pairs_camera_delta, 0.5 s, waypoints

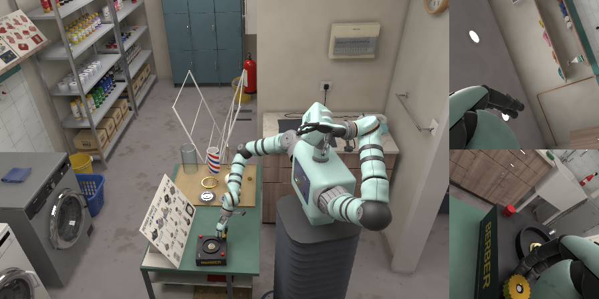R -8 447 1825, 6 82 57, -63 48 -61, 24, tips 12 20 104, 20 56 105, 5 56 105. L 271 -21 1107, -69 59 -41, 71 66 -24, 81, tips 13 10 103, 18 -89 104, 3 -90 105. Base. Camera 2340, -6 -82 -57

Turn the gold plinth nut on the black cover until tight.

R: position x=+0 y=+0 z=-1 rotation rx=+3.2 ry=+44.8 rz=+31.4 grip=-16 thumb thumb_x=+3 thumb_y=+17 thumb_z=-4 index index_x=-1 index_y=-8 index_z=-2 middle middle_x=+0 middle_y=-8 middle_z=-3 | L: position x=+1 y=+0 z=+0 rotation rx=-0.1 ry=+0.0 rz=+0.1 thumb thumb_x=+0 thumb_y=+0 thumb_z=+0 index index_x=+0 index_y=+0 index_z=+0 | base forward=+0 left=+0 turn_left=+0.0
